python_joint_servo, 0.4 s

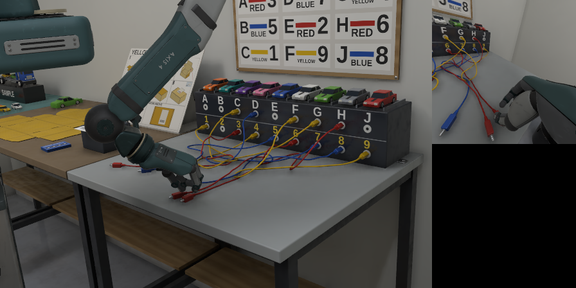R joints 11 91 137 -95 43, 317 -16 31, 34 35 -87, 71 -70 0, 5, tips 15 32 123, 16 60 124, 6 43 73. Torso joints 809. Base. Camera -28 -909 407, 41 87 -28, 89 -44 -7
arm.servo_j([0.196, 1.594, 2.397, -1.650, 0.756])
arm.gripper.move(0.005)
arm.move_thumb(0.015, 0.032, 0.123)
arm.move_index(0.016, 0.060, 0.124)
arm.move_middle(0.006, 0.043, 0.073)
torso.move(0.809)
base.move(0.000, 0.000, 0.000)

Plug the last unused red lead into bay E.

arm.servo_j([0.188, 1.645, 2.335, -1.639, 0.759])
arm.gripper.move(0.012)
arm.move_thumb(0.015, 0.028, 0.124)
arm.move_index(0.015, 0.066, 0.125)
arm.move_middle(0.006, 0.043, 0.074)
